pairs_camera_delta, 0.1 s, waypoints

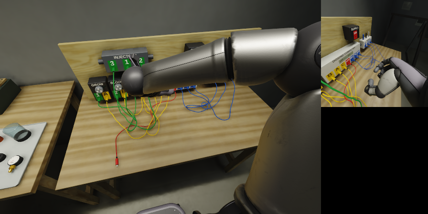R 3 -67 500, -18 9 98, 98 -10 19, 13, tips 14 21 90, 14 57 92, 5 36 62, -8 34 56. Base. Head -12 48. Camera 603, 0 -67 -74

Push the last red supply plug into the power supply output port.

position x=-10 y=+3 z=+11 rotation rx=+3.7 ry=-3.2 rz=-4.2 grip=+1 thumb thumb_x=+0 thumb_y=+0 thumb_z=+0 index index_x=+0 index_y=+0 index_z=+0 middle middle_x=+0 middle_y=+1 middle_z=-1 ring ring_x=+0 ring_y=+0 ring_z=+0 | base forward=+0 left=+0 turn_left=+0.0 | head pan=+0.7 tilt=-0.2
